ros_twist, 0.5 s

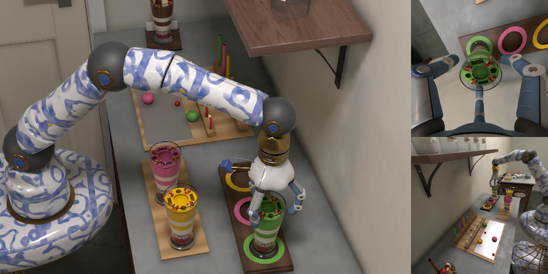R 542 -244 995, 0 0 -100, 73 69 0, 85, tips 0 -50 146, 44 26 146, -44 25 146. Base. Camera 205 -1151 2053, 16 73 -67, 98 -21 0

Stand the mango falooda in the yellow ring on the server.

twist: {linear: {x: -0.002, y: 0.000, z: 0.035}, angular: {x: 0.00, y: 0.00, z: 0.00}}
gripper: {position: 0.089}
thumb: {thumb_x: 0.000, thumb_y: 0.000, thumb_z: 0.000}
index: {index_x: 0.000, index_y: 0.000, index_z: 0.000}
middle: {middle_x: 0.000, middle_y: 0.000, middle_z: 0.000}
cmd_vel: {linear: {x: 0.000, y: 0.000}, angular: {z: 0.000}}
